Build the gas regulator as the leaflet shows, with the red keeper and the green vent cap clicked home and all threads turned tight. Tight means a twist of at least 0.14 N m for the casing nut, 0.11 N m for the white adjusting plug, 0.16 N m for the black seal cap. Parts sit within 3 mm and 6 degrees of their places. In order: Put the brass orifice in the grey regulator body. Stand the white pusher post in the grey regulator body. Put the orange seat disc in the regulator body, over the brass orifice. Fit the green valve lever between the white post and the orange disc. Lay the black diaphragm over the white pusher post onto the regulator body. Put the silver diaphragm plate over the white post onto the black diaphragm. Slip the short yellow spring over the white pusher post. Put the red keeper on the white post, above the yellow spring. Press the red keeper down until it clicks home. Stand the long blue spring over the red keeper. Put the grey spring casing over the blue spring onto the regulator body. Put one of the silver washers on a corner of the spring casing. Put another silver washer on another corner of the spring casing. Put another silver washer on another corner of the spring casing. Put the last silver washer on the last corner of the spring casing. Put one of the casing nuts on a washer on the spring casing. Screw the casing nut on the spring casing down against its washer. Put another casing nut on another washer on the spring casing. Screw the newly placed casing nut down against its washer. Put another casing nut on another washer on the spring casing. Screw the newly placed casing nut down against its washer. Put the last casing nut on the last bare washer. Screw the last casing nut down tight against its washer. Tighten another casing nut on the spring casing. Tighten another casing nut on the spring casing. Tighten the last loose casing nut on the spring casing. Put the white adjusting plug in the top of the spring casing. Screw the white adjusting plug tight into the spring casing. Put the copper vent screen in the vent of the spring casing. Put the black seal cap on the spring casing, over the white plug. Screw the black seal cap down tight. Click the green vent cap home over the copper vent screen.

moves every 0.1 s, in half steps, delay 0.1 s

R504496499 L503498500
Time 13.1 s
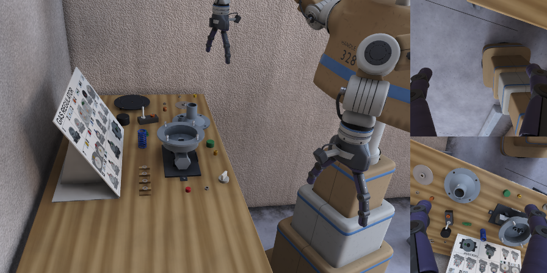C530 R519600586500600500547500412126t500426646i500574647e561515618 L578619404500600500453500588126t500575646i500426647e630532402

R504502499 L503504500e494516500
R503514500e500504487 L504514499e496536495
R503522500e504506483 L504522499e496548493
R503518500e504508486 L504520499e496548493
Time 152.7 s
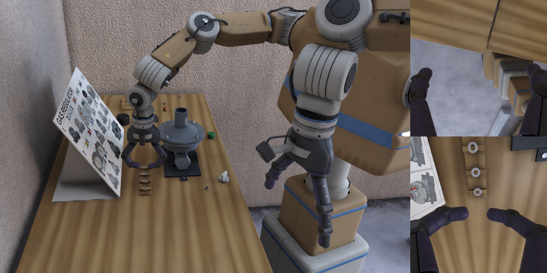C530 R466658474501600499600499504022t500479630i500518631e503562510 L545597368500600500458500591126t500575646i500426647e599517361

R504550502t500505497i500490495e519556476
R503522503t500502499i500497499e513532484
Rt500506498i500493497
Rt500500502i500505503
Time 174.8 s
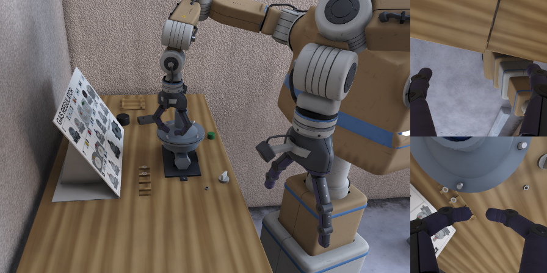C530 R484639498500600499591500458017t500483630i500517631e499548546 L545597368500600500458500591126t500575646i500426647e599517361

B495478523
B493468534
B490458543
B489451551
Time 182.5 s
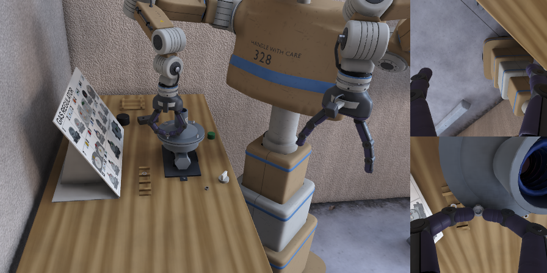C530 R480645506500600500600500491009t500487629i500512630e455550546 L575597413500600500422500562126t500575646i500426647e626517431

R501510502
R501506502
hold
hold
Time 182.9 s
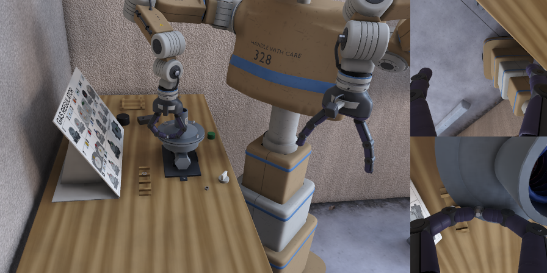C530 R480648506500600500600500491009t500487629i500512630e455552545 L575597413500600500422500562126t500575646i500426647e626517431

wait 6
Rt500503499i500496498
Rt500501500i500499500
Rt500498500i500502500
Rt500496500i500504500
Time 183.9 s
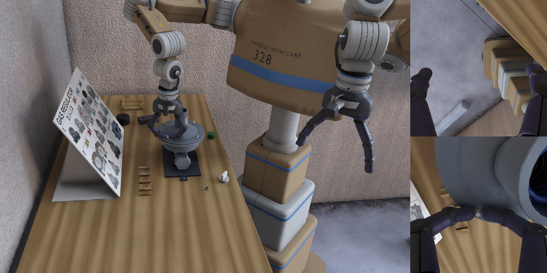C530 R480648506500600500600500491009t500487630i500512630e455552545 L575597413500600500422500562126t500575646i500426647e626517431

hold
hold
hold
Rt500499500
R500490503
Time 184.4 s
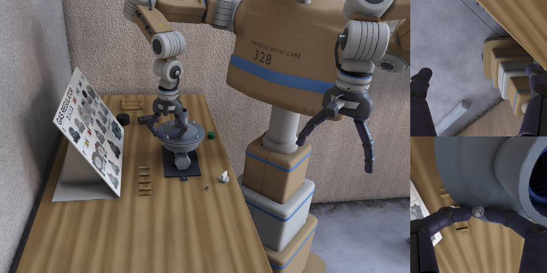C530 R480648506500600500600500491016t500483629i500516630e455552545 L575597413500600500422500562126t500575646i500426647e626517431

R500474503
R488472492497496500500
R464492473499492498500
R444520456500488500500
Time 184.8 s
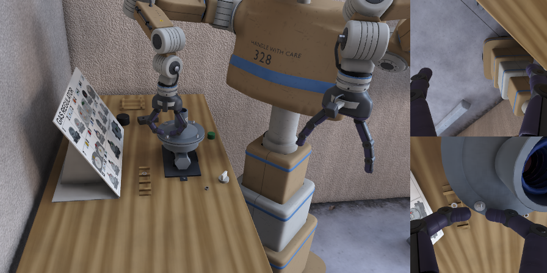C530 R479644505500600499600500492017t500482629i500516630e455550547 L575597413500600500422500562126t500575646i500426647e626517431

R436548449500486500500t500500501i500501501
R440570454498488501500
R457586468498492501500
R479582484497494503500
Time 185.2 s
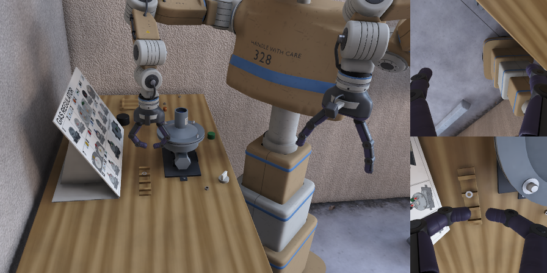C530 R466654495501600500600499501018t500482630i500517631e457556541 L575597413500600500422500562126t500575646i500426647e626517431

R493562495
R500538500
R501514502
hold
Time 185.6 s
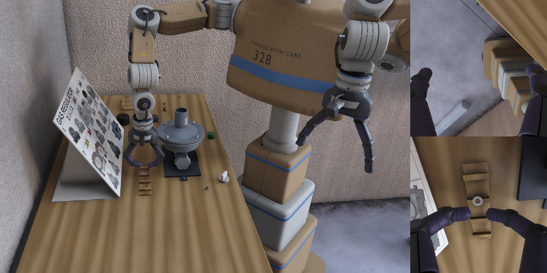C530 R463668493501600499600499503018t500482630i500517631e459566537 L575597413500600500422500562126t500575646i500426647e626517431

hold
hold
R501514504502502499500
R498530504503502500500e514516483
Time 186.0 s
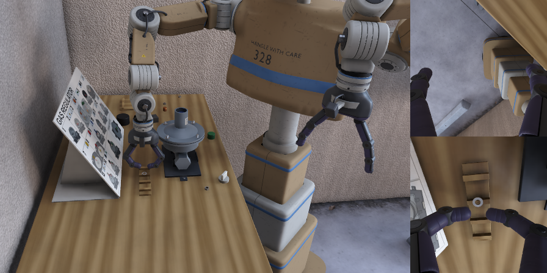C530 R463669493500600499600500503018t500482630i500517631e459566538 L575597413500600500422500562126t500575646i500426647e626517431

R500530503e513520484
R501520502e509516489
R501508504
hold
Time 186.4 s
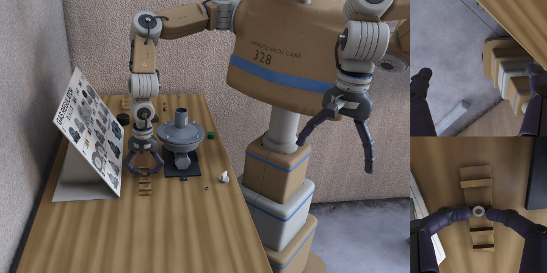C530 R462674493500600500600500502017t500483630i500517630e461570535 L575597413500600500422500562126t500575646i500426647e626517431

hold
Rt500505500i500495500
hold
hold
Rt500503501i500496501
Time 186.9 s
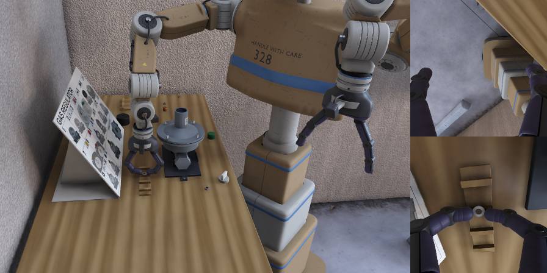C530 R462675493500600500600500502011t500486629i500514630e461569535 L575597413500600500422500562126t500575646i500426647e626517431

Rt500499499i500498499
Rt500501498i500495497
Rt500503497i500493495
Ri500494497
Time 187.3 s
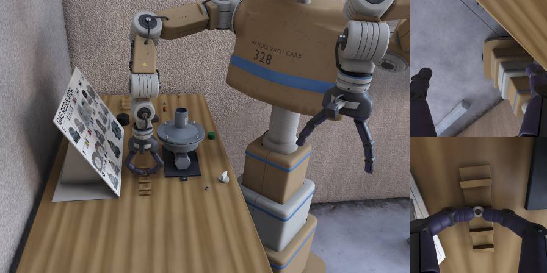C530 R462675493500600500600500502009t500486629i500512630e461570535 L575597413500600500422500562126t500575646i500426647e626517431

Rt500505498i500493497
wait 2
R501480502
R503456503
R507424505499496498500
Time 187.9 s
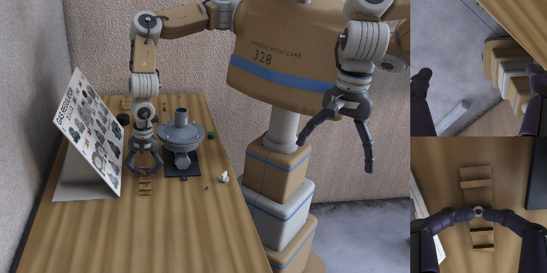C530 R462673493500600500600500502009t500487629i500512630e460569536 L575597413500600500422500562126t500575646i500426647e626517431

R515398508499490498500
R537390516500478500500
R562396526500462500500
R585416538500446500500e505440509
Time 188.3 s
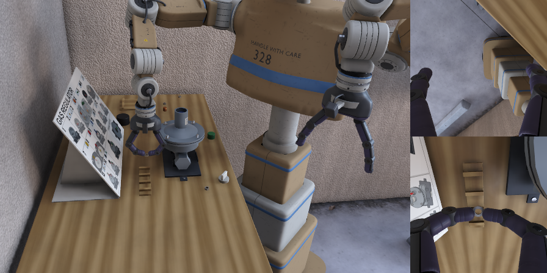C530 R466654494500600499599500511009t500487629i500512630e457556541 L575597413500600500422500562126t500575646i500426647e626517431

R598436545502436499500e513448497
R609444549503430500500
R607452549503432500500
R601470545502436499500
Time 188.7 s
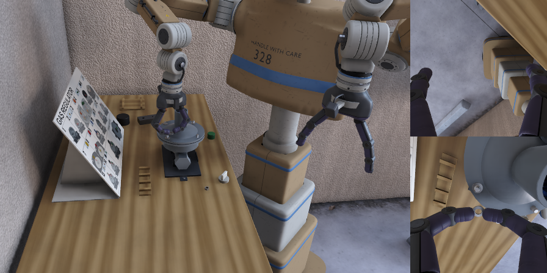C530 R486639503500600499585501552009t500487629i500512630e458544542 L575597413500600500422500562126t500575646i500426647e626517431

R588494539502444499500
R556518526502464499500
R523532512502486499500
R504524505
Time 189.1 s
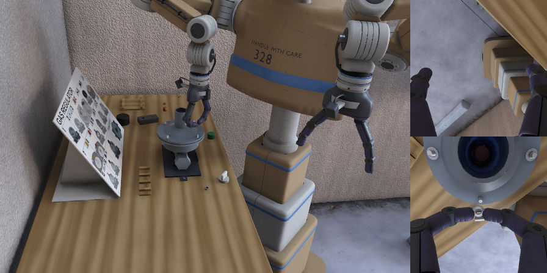C530 R503637510500600499560501580009t500487629i500512630e464542535 L575597413500600500422500562126t500575646i500426647e626517431

hold
hold
hold
R501498502
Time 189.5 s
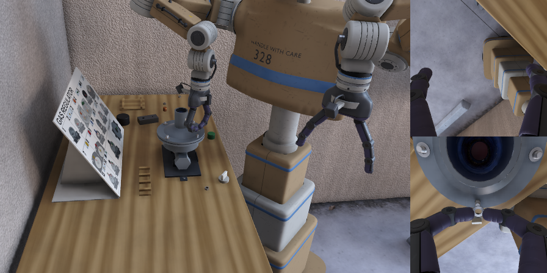C530 R504641511500600499558500581009t500487629i500512630e464545534 L575597413500600500422500562126t500575646i500426647e626517431

R501502502
R500508500
R500510500501498502500
R500508500
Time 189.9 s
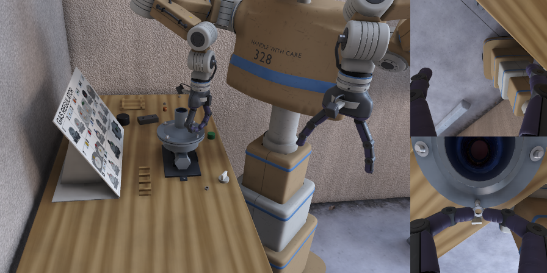C530 R504642510500600500558500581009t500487629i500512630e464546533 L575597413500600500422500562126t500575646i500426647e626517431

R501508502500500500500
R501510504
R501510504
R500508503e503502497
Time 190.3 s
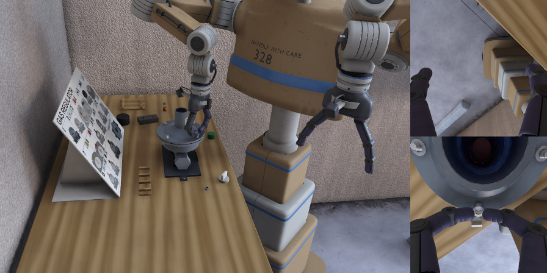C530 R504645510500600500558500582009t500487629i500512630e464548532 L575597413500600500422500562126t500575646i500426647e626517431

R501508502
R501508502
R501508502
R500506503
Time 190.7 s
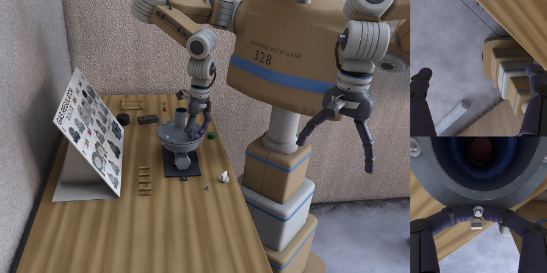C530 R504647510500600500558500582009t500487629i500512630e464549531 L575597413500600500422500562126t500575646i500426647e626517431

hold
hold
hold
R501498502
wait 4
Rt500502499i500496498
Rt500501500i500499500
Rt500498500i500502500
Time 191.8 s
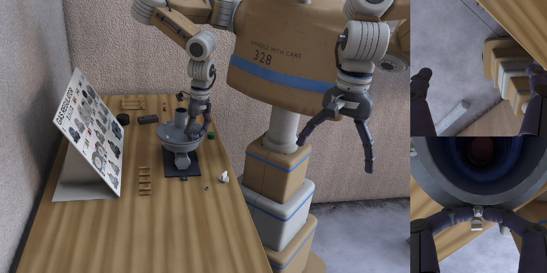C530 R504648510500600500558500582009t500487629i500512630e464549531 L575597413500600500422500562126t500575646i500426647e626517431

Rt500495500i500505500
hold
Ri500504500
Rt500498500
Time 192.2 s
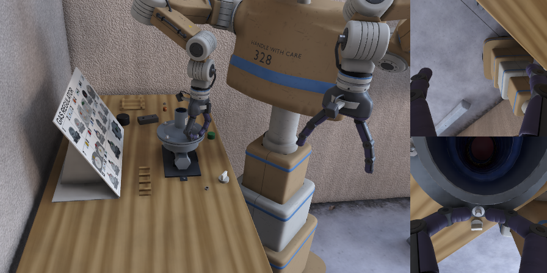C530 R504648510500600500558500582018t500482629i500517630e464549531 L575597413500600500422500562126t500575646i500426647e626517431

hold
R501486504
R502466506
R487460503499516498500
R459472495499542498500
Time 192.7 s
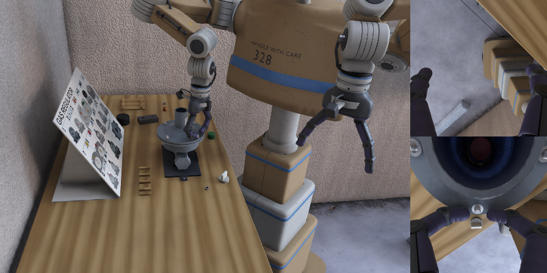C530 R504645510500600500558500582020t500481629i500518630e464547532 L575597413500600500422500562126t500575646i500426647e626517431

R440484488500560500500i500501501
R433492486500566500500t500500501
R432494487500566500500
R430494491500566500500
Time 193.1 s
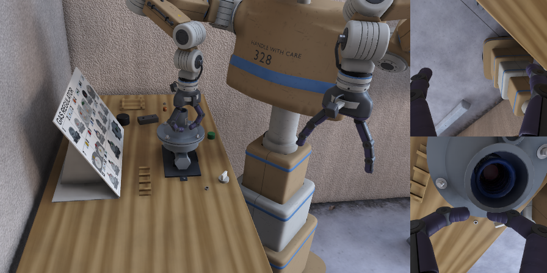C530 R493641508501600499585500553021t500481630i500518631e459545541 L575597413500600500422500562126t500575646i500426647e626517431

R423492502500564500500e479498544
R417488520500562500500
R416486537498550501500
R419486556498536501500
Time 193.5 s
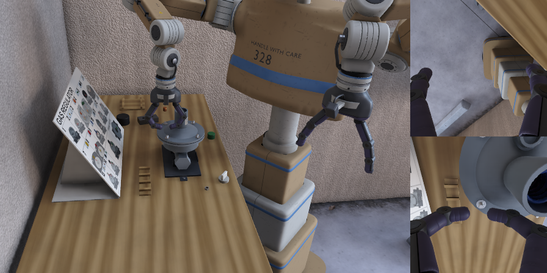C530 R476639508501600499600499508021t500481630i500518631e454545552 L575597413500600500422500562126t500575646i500426647e626517431

R425484566501526502500
R432482571501518502500
R431482574501516502500
R433482575500514500500e499500579
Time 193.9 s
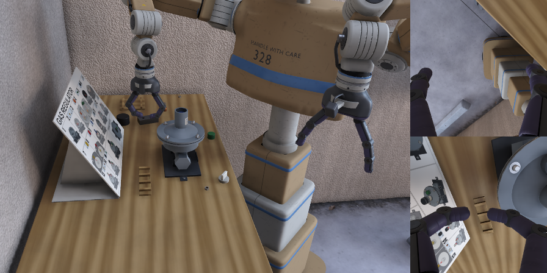C530 R459637521501600499599499486021t500481630i500518631e449546570 L575597414500600500422500562126t500575646i500426647e626517431

R433482572500514500500
R431482574501514502500
R431482574501514502500
R434482571501514502500
